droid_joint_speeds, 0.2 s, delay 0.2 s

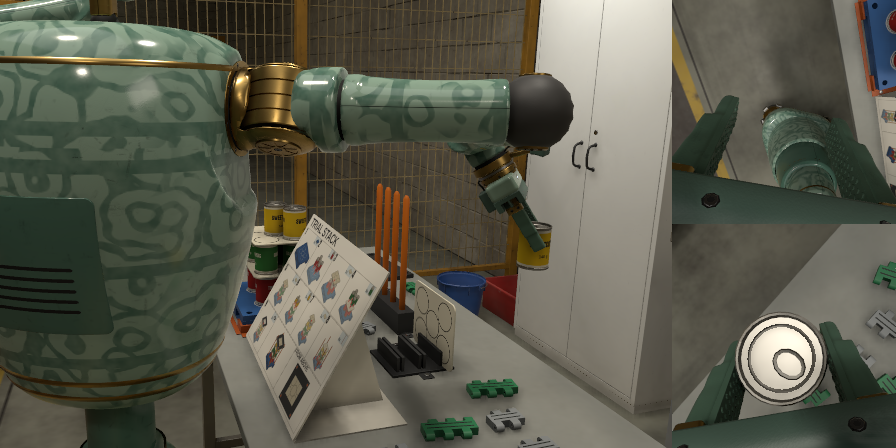R joints 66 94 -74 113 97 -118 -22, 305 -604 294, -7 -56 -83, -99 13 0, 52. L joints 118 55 -93 110 139 -117 -83, 438 260 465, 21 0 -98, 4 -100 0, 66. Torso joints 480. Base. Camera -782 -475 563, 95 19 -23, 20 -98 1

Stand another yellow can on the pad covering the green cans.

[0.21, -0.52, 0.18, 0.18, 0.38, -0.67, 0.21, 0.63, 0.00, 0.01, 0.00, 0.01, 0.00, 0.00, 0.00, 0.40, 0.000, 0.000, 0.000, 0.00]
